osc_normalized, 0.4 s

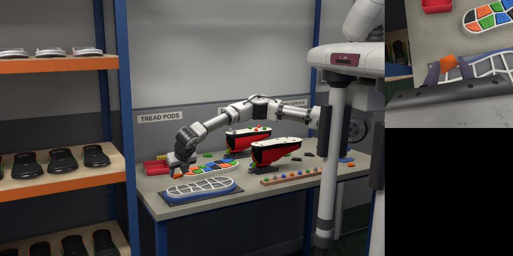R 435 623 89, 60 10 -80, 26 -96 8, 44. Base. Camera -907 768 597, 96 -15 -23, -16 -99 -2

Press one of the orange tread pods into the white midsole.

[-0.138, -0.101, -0.086, 0.138, -0.182, -0.301, 0.40, 0.000, 0.000, 0.000]
